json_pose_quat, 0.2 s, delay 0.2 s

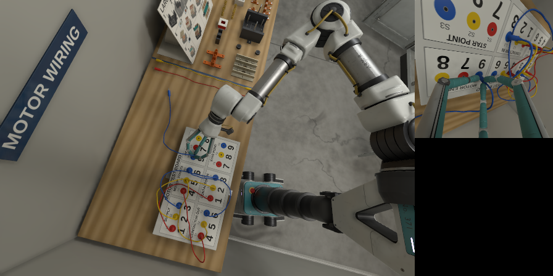R 539 -182 73, 28 53 -80, 37 71 60, 11, tips 0 -19 200, 9 1 197, -7 2 197. Base. Camera 565 -60 847, -10 -25 -96, -99 -7 12
{"arm": {"position": [0.539, -0.182, 0.073], "rotation": [0.078, 0.228, 0.920, 0.308], "gripper": 0.011, "thumb": [0.000, -0.019, 0.200], "index": [0.009, 0.001, 0.197], "middle": [-0.007, 0.002, 0.197]}, "base": [0.000, 0.000, 0.000]}

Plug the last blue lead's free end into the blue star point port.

{"arm": {"position": [0.536, -0.186, 0.078], "rotation": [0.079, 0.228, 0.920, 0.307], "gripper": 0.021, "thumb": [0.000, -0.016, 0.200], "index": [0.015, 0.009, 0.199], "middle": [-0.014, 0.009, 0.199]}}
